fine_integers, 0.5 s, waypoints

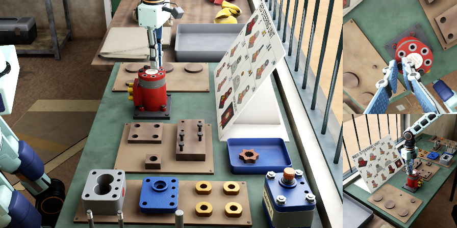R 504 75 968, -1 1 -100, -54 -84 0, 12. Base. Camera 314 -1095 1527, 16 83 -53, 98 -21 -2
50393,7489,96807,-30076,8822,117,1194,0,0,0

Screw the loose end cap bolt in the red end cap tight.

50280,7248,96802,-26720,16443,181,741,-11,9,0
